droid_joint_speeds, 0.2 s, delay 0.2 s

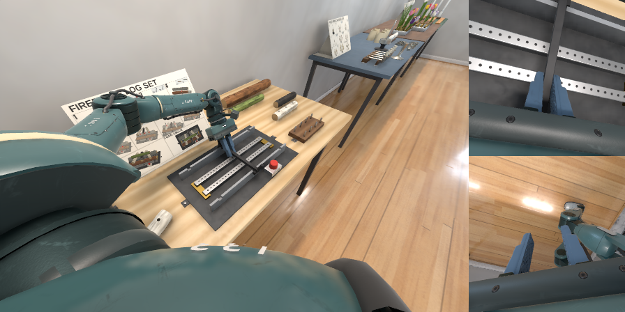R joints 73 84 -81 142 -98 87 -49, 275 -290 132, 1 -1 -100, -95 -30 0, 42. L joints 69 52 -84 61 -61 82 -98, 496 317 47, -17 -54 -82, -98 21 7, 12. Torso joints 398. Base. Head 33 46. Camera 96 44 527, 58 38 -72, 54 -84 0

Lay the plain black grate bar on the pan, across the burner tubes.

[0.00, 0.00, 0.00, 0.01, 0.00, 0.00, 0.01, 0.62, 0.00, 0.00, 0.00, 0.00, 0.00, 0.00, 0.00, 1.00, 0.000, 0.000, 0.000, 0.00, 0.00, 0.00]
